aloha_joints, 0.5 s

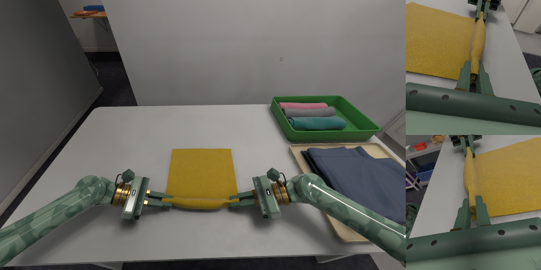R joints 29 50 -46 108 127 -57 116, 396 -99 22, -2 92 -39, 100 2 -1, 11. L joints 26 51 -43 108 126 -56 116, 398 108 21, 2 -92 -39, -100 -2 0, 12. Torso joints 236. Base. Head 0 45. Camera 192 0 523, 71 0 -71, 0 -100 0
[0.456, 0.883, -0.754, 1.887, 2.204, -0.985, 2.018, 0.11, 0.507, 0.875, -0.810, 1.880, 2.219, -0.990, 2.023, 0.10, 0.236, 0.000, 0.000, 0.000, -0.003, 0.784]

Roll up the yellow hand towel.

[0.530, 0.937, -0.757, 1.979, 2.148, -0.981, 2.108, 0.05, 0.567, 0.932, -0.810, 1.979, 2.158, -0.967, 2.115, 0.05, 0.236, 0.000, 0.000, 0.000, -0.005, 0.783]
